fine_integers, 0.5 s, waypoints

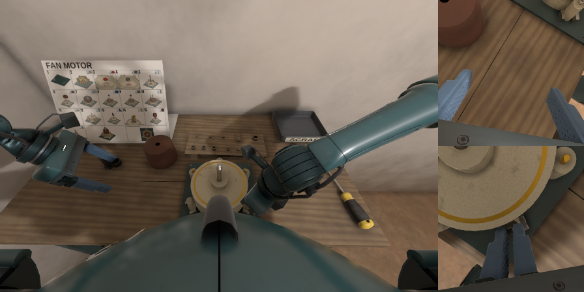R 286 -85 70, 17 18 -97, 74 -67 0, 7. L 335 290 131, 14 -49 -86, -95 -30 2, 88. Base. Head 0 49. Camera 107 0 491, 66 0 -75, 0 -100 0
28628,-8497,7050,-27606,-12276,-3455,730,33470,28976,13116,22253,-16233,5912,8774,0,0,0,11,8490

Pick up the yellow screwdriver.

28676,-8498,6925,-27608,-12274,-3438,2229,33491,28983,13093,22250,-16230,5907,8774,-9,-1,0,16,8487
